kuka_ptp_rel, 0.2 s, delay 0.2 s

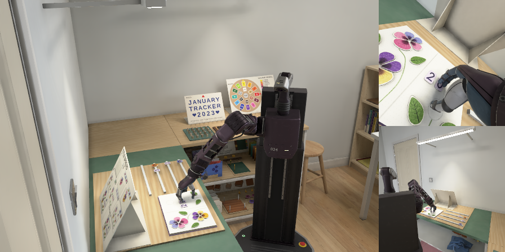R joints 118 3 137 115 -44 -23 -89, 413 -422 839, 0 11 -99, 47 -88 -10, 40, tips 13 13 105, 20 66 105, 5 66 105, -8 33 55, -18 33 50. Torso joints 593. Base. Camera 1783 -24 1819, -89 -24 -39, -25 97 -3

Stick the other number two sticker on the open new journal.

PTP_REL {A1 1.45, A2 0.18, A3 0.01, A4 0.30, A5 -1.23, A6 0.86, A7 0.28}
GRIP(40.1)
